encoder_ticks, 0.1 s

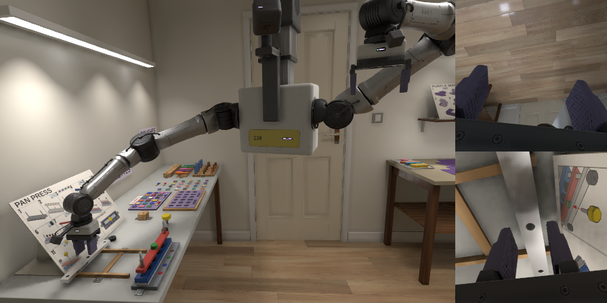R joints 67 50 -98 46 98 -61 -25, 566 -557 838, 0 1 -100, 34 -94 -1, 37. L joints -3 126 28 120 132 -90 41, 342 336 1347, 0 0 -100, 0 -100 0, 94. Torso joints 574. Base. Camera 1069 288 1333, -88 -44 -19, -44 90 -5
2809,2616,933,2567,3164,1351,1759,37,2014,3477,2371,3419,3553,1025,2511,94,574,0,0,2048

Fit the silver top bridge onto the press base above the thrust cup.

2798,2608,936,2554,3165,1358,1754,37,2015,3476,2370,3419,3553,1024,2510,94,574,0,0,2048
